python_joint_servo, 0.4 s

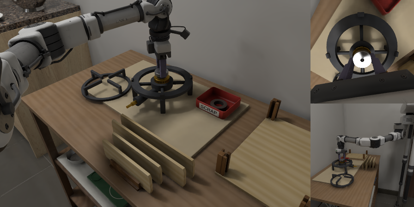R joints -56 81 83 72 -79 -93 -161, 824 216 882, 0 0 -100, -56 -83 0, 46. Torso joints 663. Base. Camera 242 -353 1329, 56 59 -59, 70 -71 -5
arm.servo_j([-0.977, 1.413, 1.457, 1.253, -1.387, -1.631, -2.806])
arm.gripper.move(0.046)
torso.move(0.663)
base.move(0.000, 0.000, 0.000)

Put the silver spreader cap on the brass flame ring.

arm.servo_j([-0.973, 1.407, 1.461, 1.246, -1.381, -1.627, -2.798])
arm.gripper.move(0.036)
